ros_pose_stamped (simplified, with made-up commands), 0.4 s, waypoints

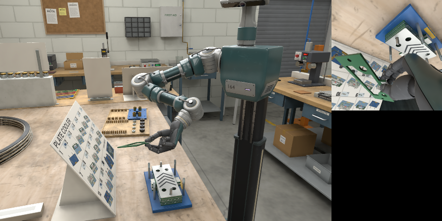R 495 -126 151, 91 -42 1, 17 35 -92, 0, tips 14 41 125, 23 55 125, 5 55 125, -10 43 56, -22 42 51. Base. Camera 1009 478 545, -67 -67 -32, -71 71 0
pose: {position: {x: 0.4945, y: -0.1260, z: 0.1515}, orientation: {x: -0.256, y: 0.654, z: -0.511, w: 0.495}}
gripper: {position: 0.0000}
thumb: {thumb_x: 0.0145, thumb_y: 0.0408, thumb_z: 0.1246}
index: {index_x: 0.0233, index_y: 0.0546, index_z: 0.1254}
middle: {middle_x: 0.0054, middle_y: 0.0547, middle_z: 0.1250}
ring: {ring_x: -0.0105, ring_y: 0.0426, ring_z: 0.0559}
little: {little_x: -0.0223, little_y: 0.0423, little_z: 0.0509}
base: {forward: 0.0000, left: 0.0000, turn_left: 0.000}

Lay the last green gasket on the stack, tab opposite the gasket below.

pose: {position: {x: 0.4732, y: -0.0369, z: 0.1251}, orientation: {x: -0.461, y: 0.581, z: -0.471, w: 0.478}}
thumb: {thumb_x: 0.0161, thumb_y: 0.0587, thumb_z: 0.1176}
index: {index_x: 0.0218, index_y: 0.0449, index_z: 0.1216}
middle: {middle_x: 0.0060, middle_y: 0.0461, middle_z: 0.1204}
ring: {ring_x: -0.0107, ring_y: 0.0428, ring_z: 0.0558}
little: {little_x: -0.0219, little_y: 0.0423, little_z: 0.0507}
